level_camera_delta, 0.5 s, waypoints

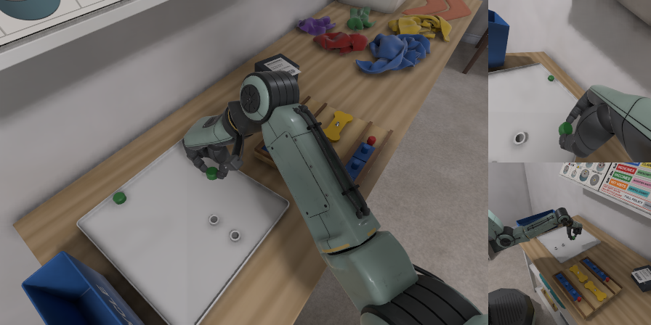R -88 468 359, 0 100 1, -89 0 46, 13, tips 19 34 148, 21 77 150, 8 54 76, -13 51 67. Base. Camera 573, -2 78 63, 100 3 0

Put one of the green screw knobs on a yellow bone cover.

R676501569500477500487t501511497i501490498m500500500r500500500 B500500500
